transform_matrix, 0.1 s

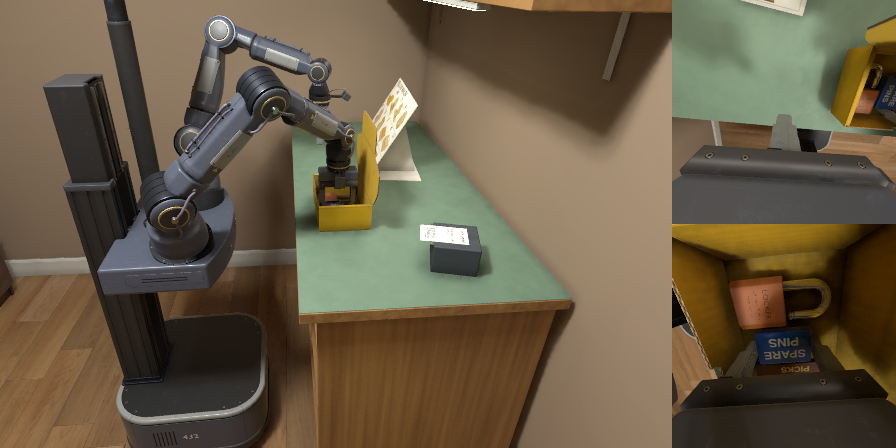R 488 -8 22, 0 0 -100, 100 0 0, 74. L 459 238 141, 0 0 -100, -1 -100 0, 0. Base. Camera 330 -1160 626, 12 86 -50, 99 -12 2
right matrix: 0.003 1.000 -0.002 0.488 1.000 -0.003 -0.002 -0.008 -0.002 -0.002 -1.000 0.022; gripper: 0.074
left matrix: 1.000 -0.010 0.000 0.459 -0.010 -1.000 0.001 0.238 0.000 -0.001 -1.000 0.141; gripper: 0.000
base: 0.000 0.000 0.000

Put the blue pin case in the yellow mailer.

right matrix: 0.004 1.000 -0.005 0.489 1.000 -0.004 -0.004 -0.008 -0.004 -0.005 -1.000 0.019; gripper: 0.089
left matrix: 1.000 -0.010 0.000 0.459 -0.010 -1.000 0.002 0.238 0.000 -0.002 -1.000 0.141
